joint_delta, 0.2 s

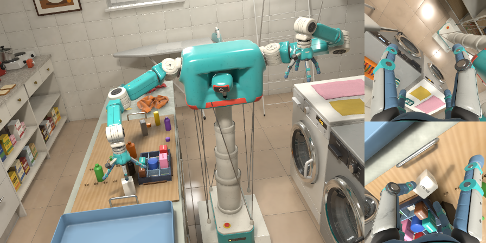R joints 47 68 -47 68 -100 85 -7, 498 -527 123, 1 0 -100, -97 -25 -1, 52, tips 0 -32 123, 95 0 110, 0 33 123, -92 0 112. L joints 76 81 -34 119 -62 115 -25, 328 323 422, 0 0 -100, 0 -100 0, 126, tips 0 73 123, 73 0 123, 0 -73 123, -73 0 123. Torso joints 561. Base. Camera 1693 -226 996, -88 -1 -47, 5 99 -12

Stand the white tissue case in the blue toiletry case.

R497497499497498495499501t500500500i502500499m500500500r496500496 B500500500
